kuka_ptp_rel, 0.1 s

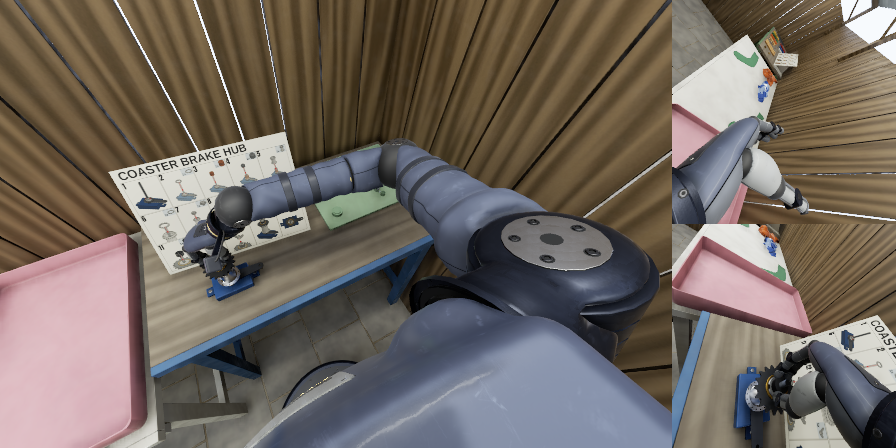R joints 64 28 -84 104 48 -54 31, 497 27 984, 2 3 -100, 64 77 3, 17, tips 13 28 124, 24 59 126, 6 62 125, -10 43 56, -22 42 51. L joints 28 16 25 143 -5 -95 114, 476 444 1339, 100 1 7, -2 -92 40, 96, tips 15 12 123, 21 -106 124, 4 -106 125, -13 -107 122, -28 -104 102. Torso joints 817. Base. Head -36 55. Camera 108 -43 1519, 47 -34 -82, -59 -80 0

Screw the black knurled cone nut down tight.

R: PTP_REL {A1 -0.40, A2 0.01, A3 0.30, A4 0.48, A5 -1.29, A6 -0.89, A7 1.85}
R: GRIP(1.8)
